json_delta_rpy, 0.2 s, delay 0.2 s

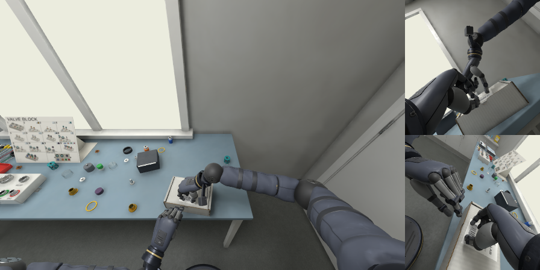R 418 30 97, -10 3 -99, 32 95 0, 15, tips 15 26 124, 15 68 125, 6 43 74, -10 40 66, -21 39 60. L 357 56 116, 74 -39 -55, -48 25 -84, 10, tips 15 -29 124, 15 -64 125, 7 -44 74, -10 -41 66, -21 -39 60. Base. Camera 135 -9 720, 76 -8 -65, -10 -99 0

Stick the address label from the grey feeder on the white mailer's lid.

{"right": {"position": {"x": -11.5, "y": -37.9, "z": 23.1}, "rotation": {"roll": -0.6, "pitch": -1.7, "yaw": -1.3}, "grip": 0.70, "thumb": {"thumb_x": 0.2, "thumb_y": -11.6, "thumb_z": -0.4}, "index": {"index_x": -0.1, "index_y": 13.2, "index_z": -1.7}}, "left": {"position": {"x": -2.2, "y": 31.4, "z": 26.5}, "grip": 0.67, "thumb": {"thumb_x": 0.0, "thumb_y": 15.7, "thumb_z": -0.8}, "index": {"index_x": -0.1, "index_y": -14.6, "index_z": -0.7}}}
